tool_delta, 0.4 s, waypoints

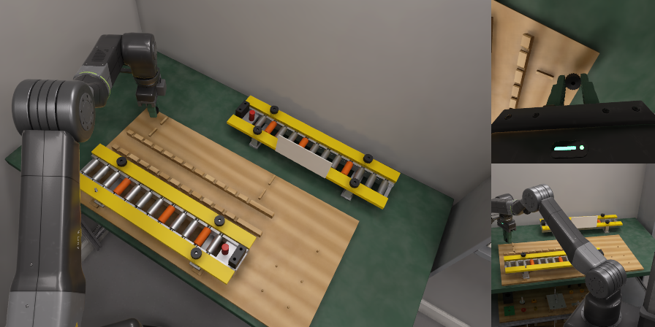R -219 851 733, 0 100 0, 3 0 100, 24. Base. Camera 905, 5 84 54, 100 -6 0

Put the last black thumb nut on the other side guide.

R518448456500501432476 B500500500
